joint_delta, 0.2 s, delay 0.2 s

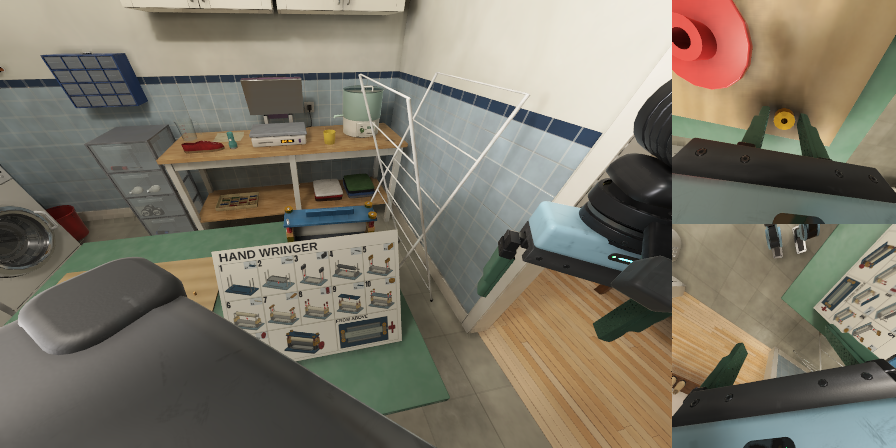R joints 102 29 -62 116 -76 115 -90, 346 -116 1193, 0 0 -100, 0 100 0, 110. L joints 114 130 -129 46 -76 64 -137, -177 799 845, -1 -1 -100, -79 -61 1, 40. Torso joints 504. Base. Head 27 40. Camera 107 39 1439, 68 35 -64, 45 -89 0

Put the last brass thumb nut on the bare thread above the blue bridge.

L501500500497501501498473 B500500500
